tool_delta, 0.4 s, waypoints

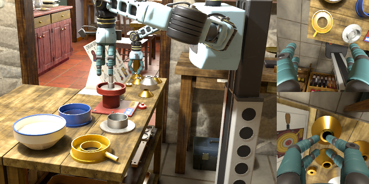R -2 582 2067, 0 100 0, 100 0 4, 12, tips 19 -14 131, 19 14 131, -19 15 131, -19 -15 131. L -100 302 1125, 0 100 0, 0 0 100, 112, tips 19 66 131, 19 -66 131, -19 -66 131, -19 66 131. Base. Camera 631, 1 33 94, 100 -2 0

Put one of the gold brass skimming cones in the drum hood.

R501496506500500500501t500500500i500501500m500500500r500500500 L500500500500500500500
